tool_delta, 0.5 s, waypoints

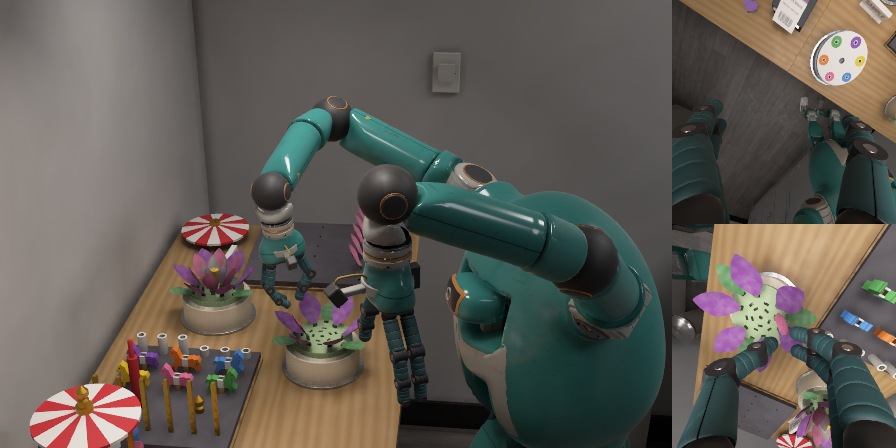R -104 965 1617, 12 99 5, -92 13 -36, 13, tips 0 -15 146, 12 15 147, -12 15 147. L 54 708 1021, 1 100 -1, -37 1 93, 126, tips 0 75 145, 12 -74 147, -12 -74 147. Base. Camera 1148, -1 45 89, 100 2 0

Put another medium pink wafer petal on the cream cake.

R500500500500500500501t500500500i500500500m500500499 L499500500 B496488436
